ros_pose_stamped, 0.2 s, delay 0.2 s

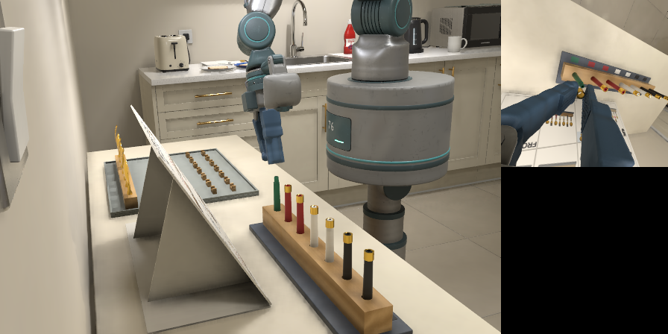R 461 319 161, -1 33 -94, -1 94 33, 12. Base. Camera 785 1216 444, -28 -91 -30, -95 30 -4
pose: {position: {x: 0.4606, y: 0.3188, z: 0.1609}, orientation: {x: 0.007, y: -0.986, z: -0.167, w: 0.006}}
gripper: {position: 0.0123}
base: {forward: 0.0000, left: 0.0000, turn_left: 0.000}

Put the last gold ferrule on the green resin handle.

pose: {position: {x: 0.4604, y: 0.3217, z: 0.1599}, orientation: {x: 0.007, y: -0.986, z: -0.168, w: 0.006}}
gripper: {position: 0.0000}
base: {forward: 0.0002, left: -0.0002, turn_left: 0.000}
